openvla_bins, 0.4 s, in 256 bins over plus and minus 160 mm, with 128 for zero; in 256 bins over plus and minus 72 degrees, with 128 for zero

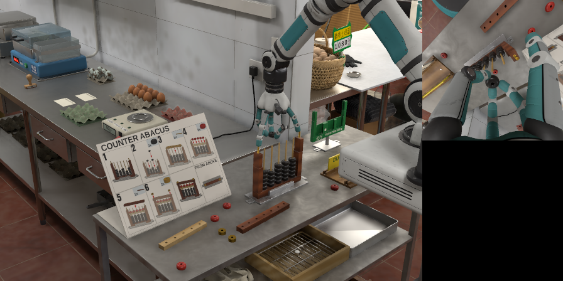R 205 -25 1892, 1 91 41, -63 -32 71, 23, tips 0 -19 146, 90 -29 145, 11 16 146, -12 16 146, -90 -29 145. Base. Camera 987, 0 -91 -41

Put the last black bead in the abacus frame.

129 144 135 128 128 128 13 128 128 128 128 128 128 128 128 128 128 128 128 128 128 128 128 128 128
